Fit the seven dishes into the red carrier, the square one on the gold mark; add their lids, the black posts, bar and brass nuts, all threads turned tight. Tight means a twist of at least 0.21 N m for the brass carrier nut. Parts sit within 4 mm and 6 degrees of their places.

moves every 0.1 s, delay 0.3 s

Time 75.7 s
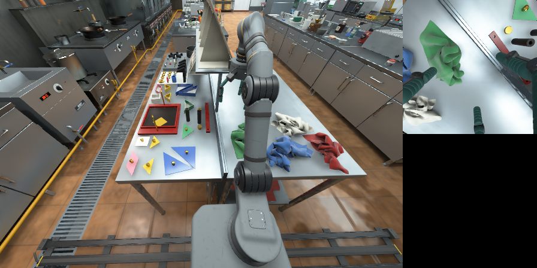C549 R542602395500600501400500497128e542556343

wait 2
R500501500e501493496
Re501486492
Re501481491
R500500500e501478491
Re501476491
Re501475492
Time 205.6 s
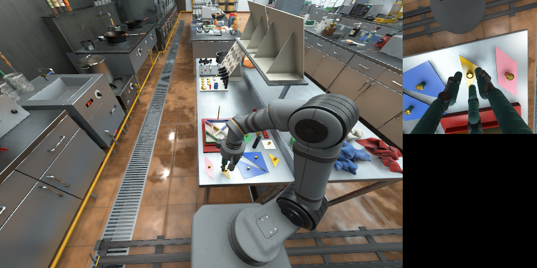C549 R531662335500600500415500447033e558549300

hold
hold
R500500500500500500475
hold
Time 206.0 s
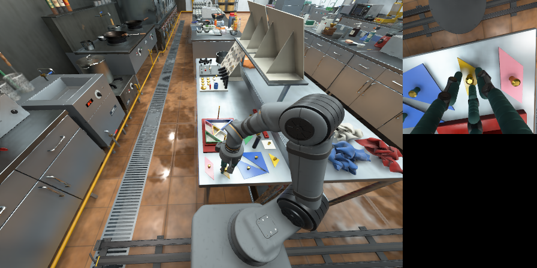C549 R531667335500600500415500447033e556550303

hold
hold
hold
hold
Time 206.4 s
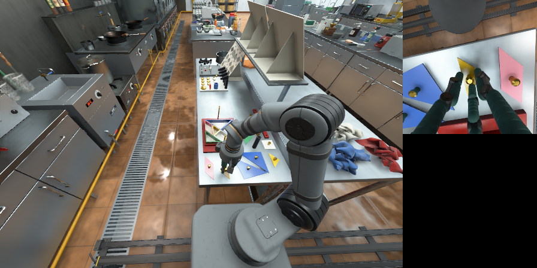C549 R531667335500600500415500447024e556550303

hold
hold
R503492501500502500500
R508477502500504500500
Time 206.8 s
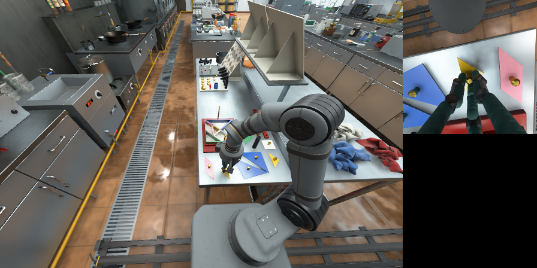C549 R531667335500600500415500447015e556550303

R522467507500514500500
R540466515500530499500
R550471527500542499500
R551479539500548500500
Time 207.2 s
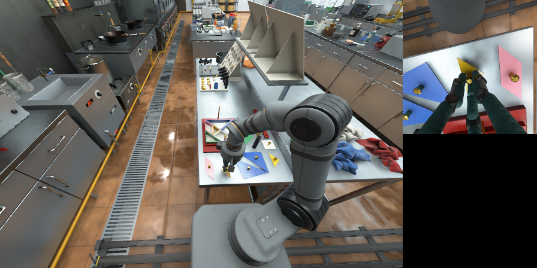C549 R533663335499600500414499449015e559549300

R538487550500550499500
R518493561500551499500
R495499565500551498500
R476503563500551498500
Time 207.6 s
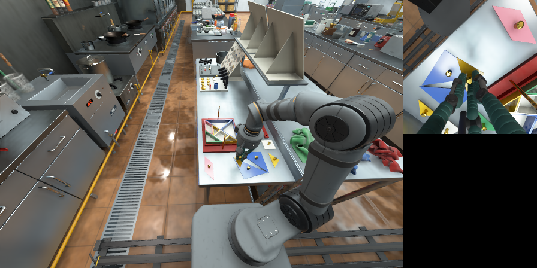C549 R551650346498600500400498501015e568547298

R469506552501541499500e479521543
R471508538502526499500
R482506521502513500500
R492503509
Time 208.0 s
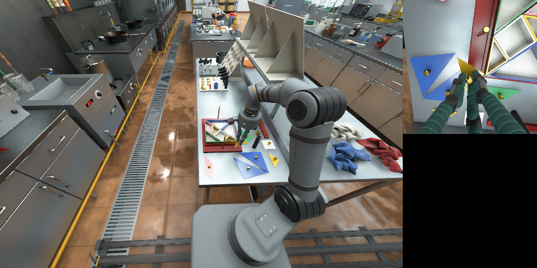C549 R552649371499600499428500569015e564553319

hold
hold
hold
R499504500500501500500
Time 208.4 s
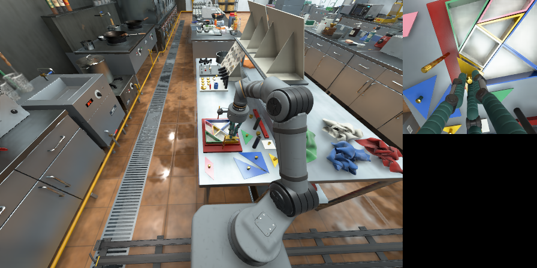C549 R544651382499600500447500585015e559559328

R499507500500502500500
R499510500
R500512501
R500510500
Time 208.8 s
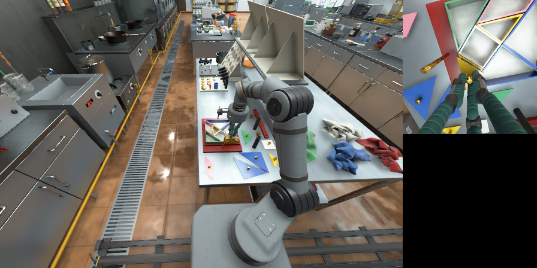C549 R544652382499600501448499585015e559559328

R500506500
hold
hold
hold
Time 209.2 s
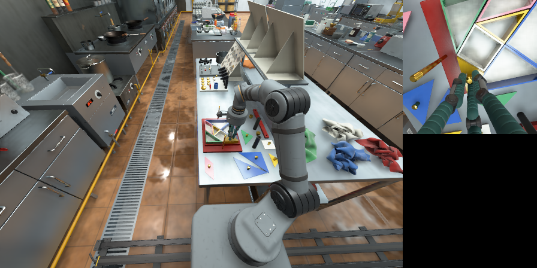C549 R544656382499600500449499586015e559560330

R500501500500500500518
hold
hold
hold
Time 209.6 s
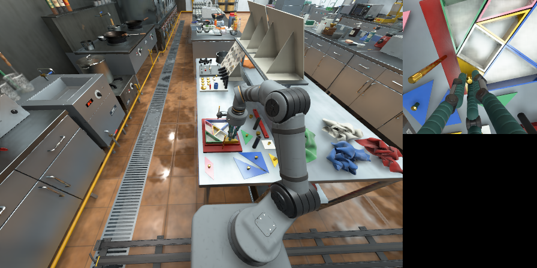C549 R544657382499600501449499586015e559560330

hold
hold
R500491500
R500477500
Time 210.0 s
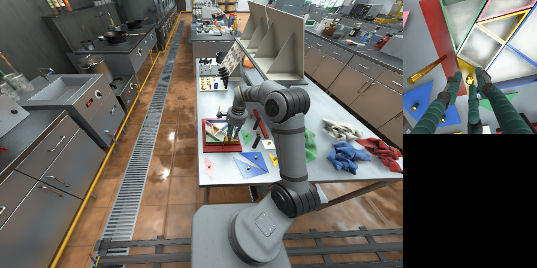C549 R544657382499600501449499586033e559560330

R503472488500497500500
R510480467500491500500
R512492449500482500500
R507500440500471500500
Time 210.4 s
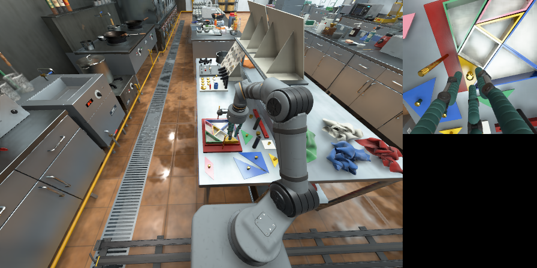C549 R544651382499600501448498586033e559559328

R494505439499464499500
R479508442499463499500
R465510452499462499500
R453511464498462499500
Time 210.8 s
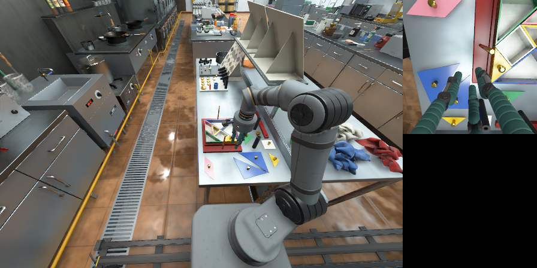C549 R547648360499600502424498564033e564550311

R444513477498462500500
R440515489498463500500
R447514496498470500500
R461514499499482500500e472511514
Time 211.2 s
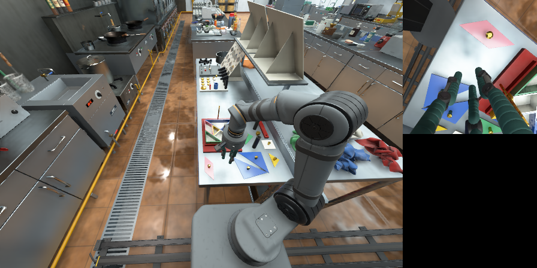C549 R530652342500600502401500514033e560547300

R477511500500492501500
R491505500
hold
hold
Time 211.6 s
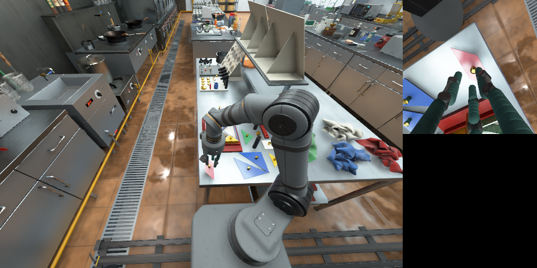C549 R511658340501600500403501476033e547550307

R500500500
R500506500
R499517500
R499522500499500500500
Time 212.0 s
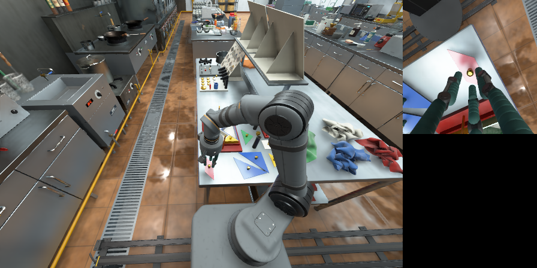C549 R509659340500600501403500476033e545551308

R500519500
R500511500
hold
hold
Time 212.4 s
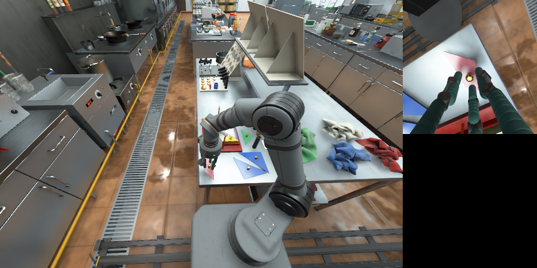C549 R509666340500600500403500476033e542553310

hold
R500500500500500500474
hold
hold
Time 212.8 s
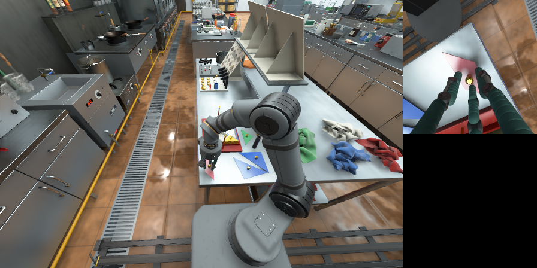C549 R509667340500600500403500476033e541554311

hold
hold
hold
hold
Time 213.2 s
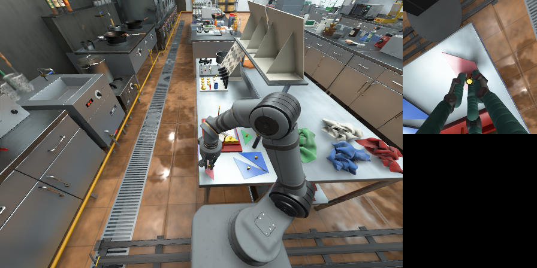C549 R509667340500600500403500476017e541554311

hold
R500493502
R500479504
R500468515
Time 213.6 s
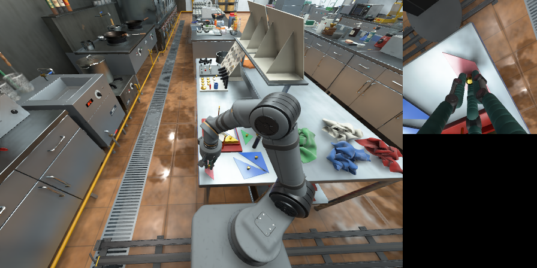C549 R509667340500600500403500476015e541554311

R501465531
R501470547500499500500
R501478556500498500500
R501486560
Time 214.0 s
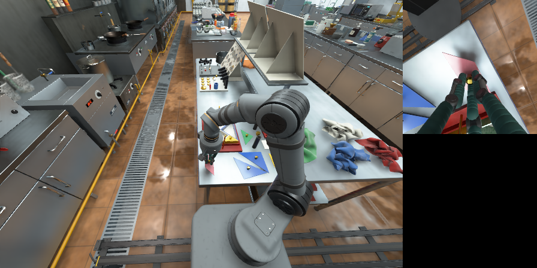C549 R509658345500600500403500476015e544552311

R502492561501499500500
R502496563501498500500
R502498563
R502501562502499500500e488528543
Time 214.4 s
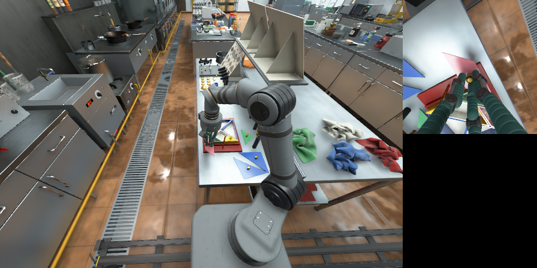C549 R510649368499600499403499474017e543554322

R502504561502498500500e487530543
R502506553e488528537
R500508540
R500507523502500500500
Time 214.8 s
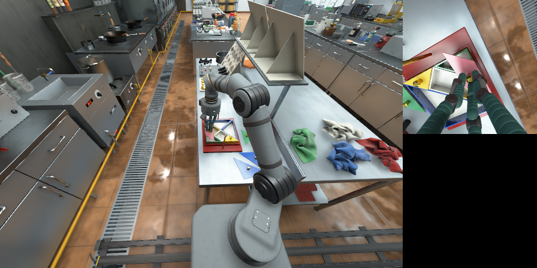C549 R511648394499600499404499472016e537564340

R501503509
hold
hold
R499501500
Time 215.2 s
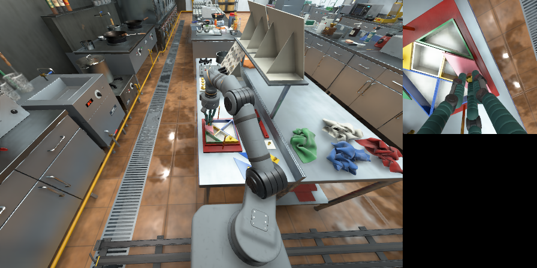C549 R511651408499600499404499471016e533574353

R499502500501500500500
R500503501502501501500
R500505501503501501500
R501509500
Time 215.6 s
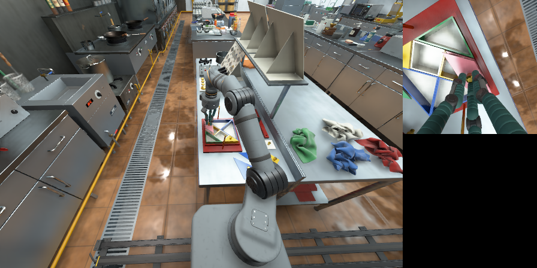C549 R511651409499600500404499471016e533574353

R500510500
R500507500
R500503500
R500501500
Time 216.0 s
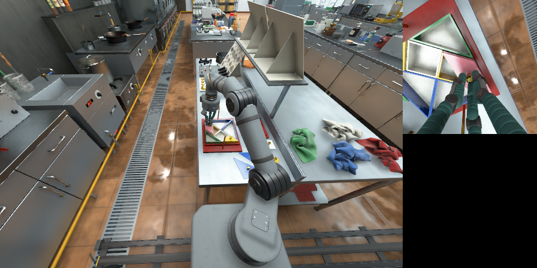C549 R512654409498600503404499472016e534573352

hold
hold
R500500500500500500517
hold
hold
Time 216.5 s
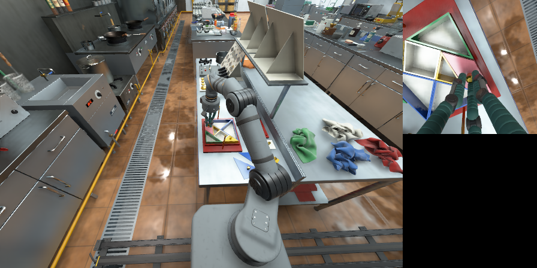C549 R511655409498600503404499472016e534574352

hold
hold
hold
R502492498
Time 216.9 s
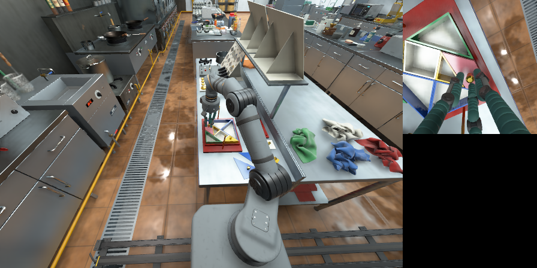C549 R511655409498600504404499472029e534574352

R505477496
R517467486
R533468472499500500500
R545476460
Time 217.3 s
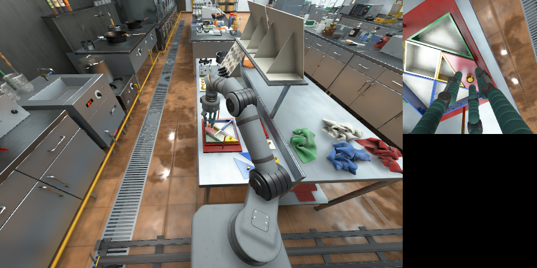C549 R512654408498600503404499472033e535573352

R549484454
R547491449498501499500
R545496446
R542500444
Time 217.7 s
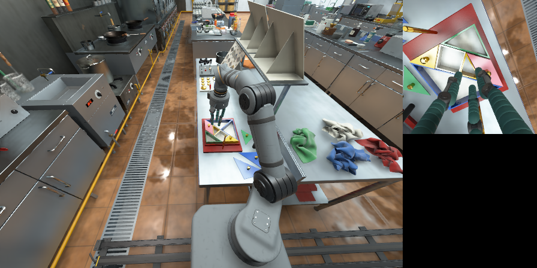C549 R524642398498600504404499472033e545562340

R540504442497500499500
R536509440
R533514440
R529521441498501500500
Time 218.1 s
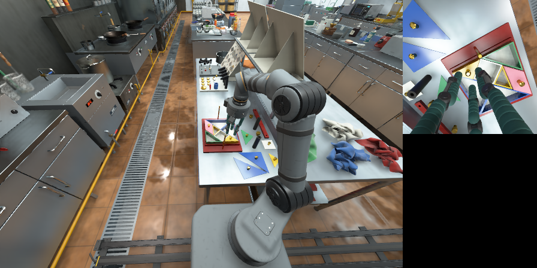C549 R543639376499600504404500473033e560551319

R525530444
R518534456498501499500
R510532473
R504523488
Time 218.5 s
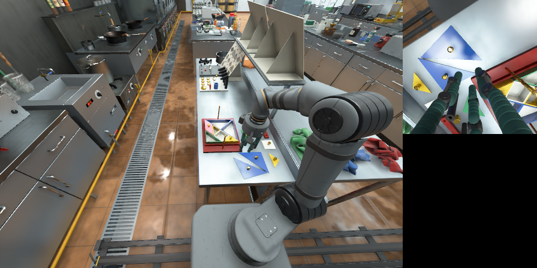C549 R557645350500600502404500473033e570545298

R502511496
hold
hold
hold
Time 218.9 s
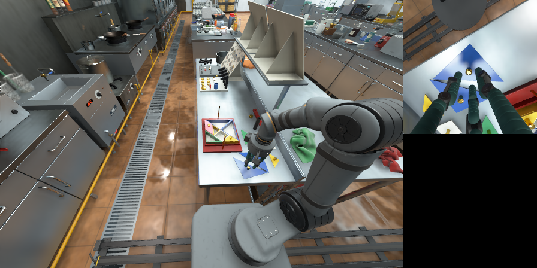C549 R562658337501600501404501474033e572545294

R500511500e500506505
R500521500499500501500e499509513
R500520499e498508515
R500514500
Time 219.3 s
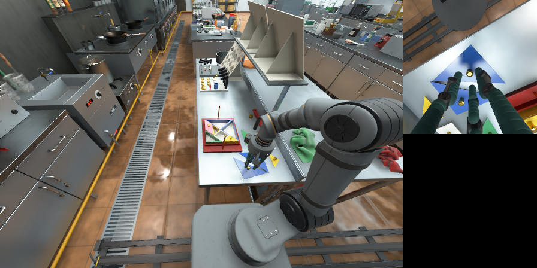C549 R563659337500600500403501474033e572545295

R500507499
hold
hold
hold
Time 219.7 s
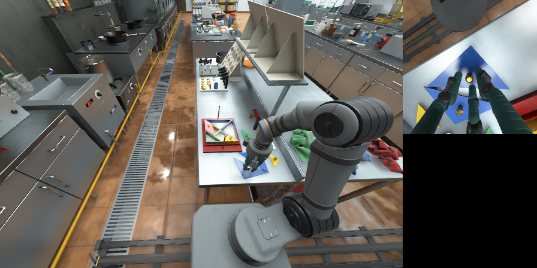C549 R563667337500600499403499474033e571549300

R500500500500500500475
hold
hold
hold
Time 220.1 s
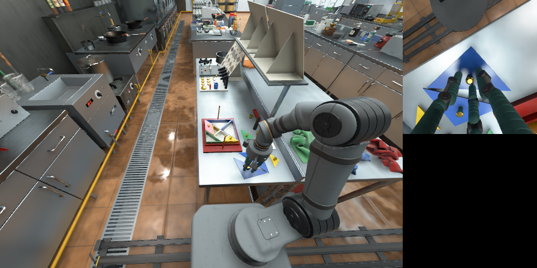C549 R562667337500600500403499474033e571549300

hold
hold
hold
hold
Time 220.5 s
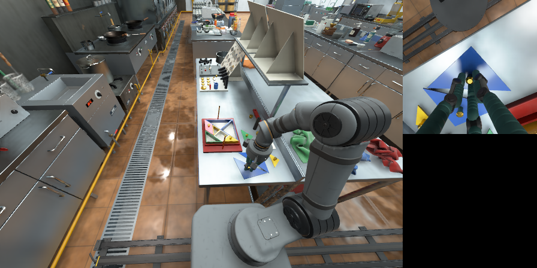C549 R563667337500600500403499474017e571549300

R500497501
R501486504500501500500
R501473509500503500500
R502466524500510500500
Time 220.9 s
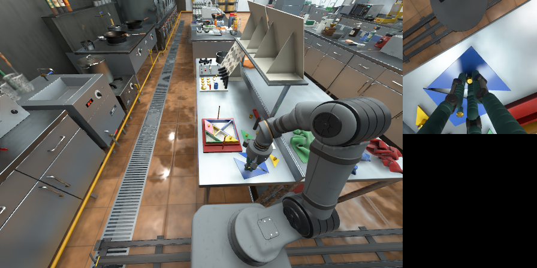C549 R563667337500600500403499474016e571549300

R503466541500517500500
R501471554500523499500
R497477559500526499500
R492482559500527499500
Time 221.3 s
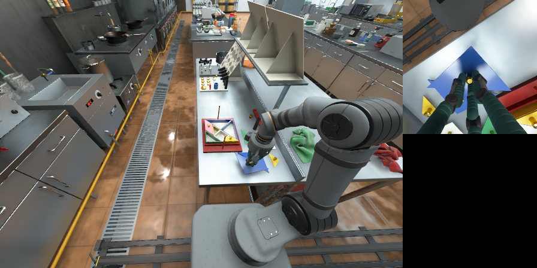C549 R563657342499600500402499481016e572547298

R489485560501528499500
R485487560501528499500
R482488559501528499500
R477489559501527499500
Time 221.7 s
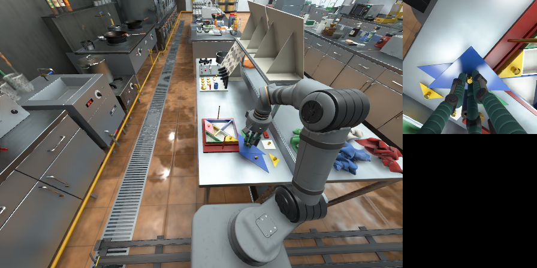C549 R562646365499600499401499517016e569550312

R474493555501525499500
R476507543502518499500
R482520530502510499500
R491526515e496518513
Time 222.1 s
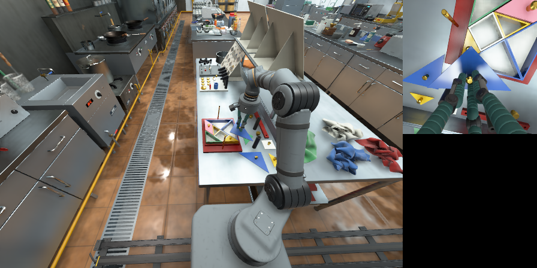C549 R555641390499600499416500555016e562558333

R497525505e502513505
R501516500e503505500
R500506500e501500500
hold
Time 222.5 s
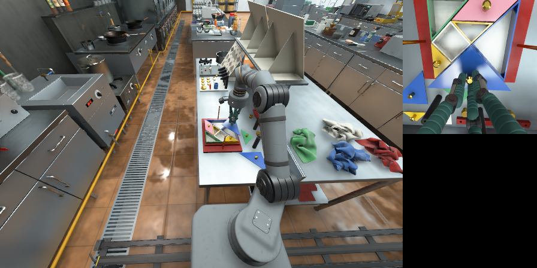C549 R547647403500600499427500569016e556566346

R500500500
hold
hold
hold
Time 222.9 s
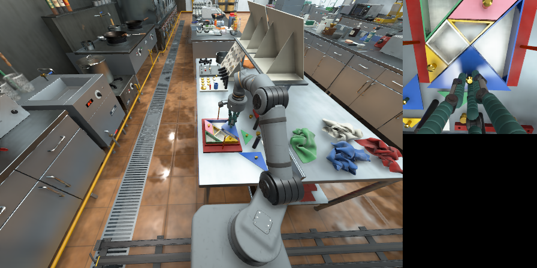C549 R547651404499600500427499569016e556568346

R501500500
hold
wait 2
R500503499
R501507498
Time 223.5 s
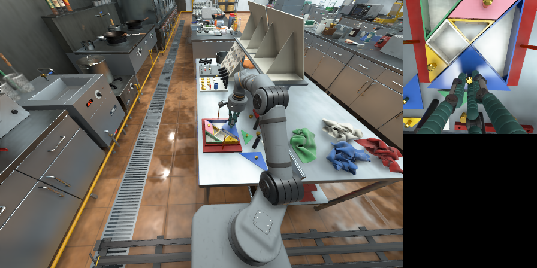C549 R547651404499600500427499569016e556568346

R501510499
R500511499
R499509500
R499506500
hold
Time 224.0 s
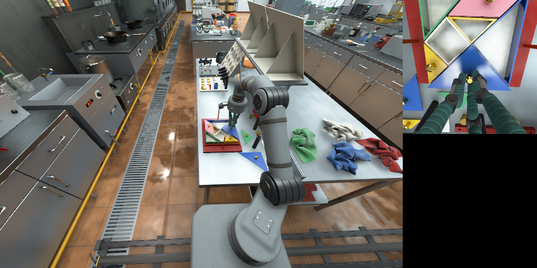C549 R548654403499600500427499569016e556568346

hold
hold
R500501500500500500517
hold
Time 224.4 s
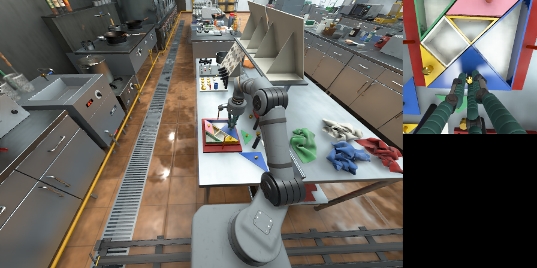C549 R547657403499600500427499569016e556569347

hold
hold
hold
hold
R500498500
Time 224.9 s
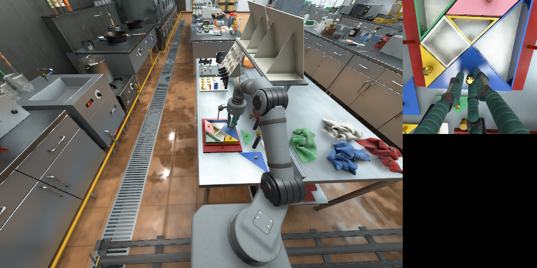C549 R547657403499600500427499569029e556569347

R500486500
R504475500
R520476500
R538485499
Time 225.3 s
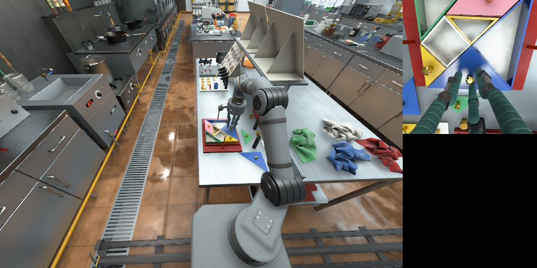C549 R547656403499600500427499569033e556569347

R552495495
R557503490
R557507484
R556508480
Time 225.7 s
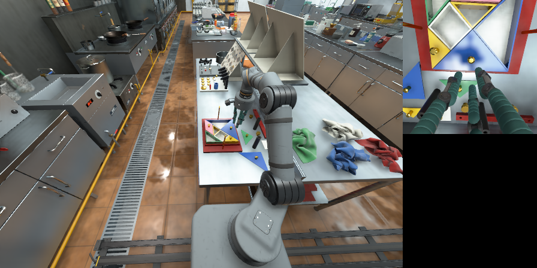C549 R559647403499600501427499569033e561566345

R554509476
R552511472
R548513468e529498477
R542514467e526499477
